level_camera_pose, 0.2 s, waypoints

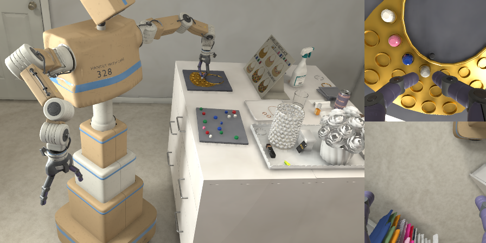R -324 894 854, 0 100 0, 62 0 79, 126, tips 0 -74 146, 0 74 147. L 228 1025 2063, 0 100 0, 58 0 -82, 16, tips 0 17 146, 0 -16 147. Base. Camera 1071, 5 56 83, 100 -9 0
R419724464500600500562500579126t500500500i500500500 L557756766500600500558500418016t500500500i500500500 B500500500

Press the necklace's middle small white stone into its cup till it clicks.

R419724463500600500562500579126 L557757766500600500558500418017t500497500i500502500
